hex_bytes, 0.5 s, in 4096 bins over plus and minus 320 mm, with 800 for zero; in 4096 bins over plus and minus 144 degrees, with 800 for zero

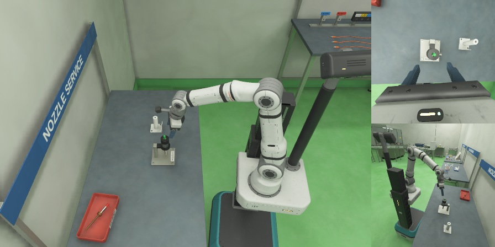R -72 1001 923, -25 96 12, -14 -16 98, 70. Base. Camera 1244, 0 72 69, 100 0 0

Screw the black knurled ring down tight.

7DA7EA7A27E683E7BB5DB800800800
